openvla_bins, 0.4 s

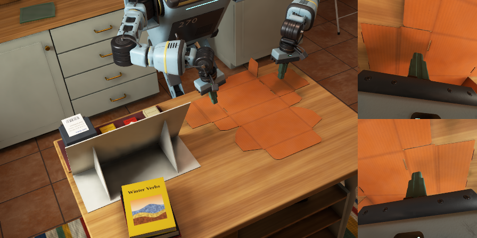R 140 -74 1790, 22 69 68, -86 47 -20, 0. L 424 -181 1875, -7 80 59, -92 18 -35, 0. Base. Camera 1163, -9 -76 -64

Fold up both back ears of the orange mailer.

117 181 94 113 101 135 0 183 157 115 140 156 120 3 128 128 128
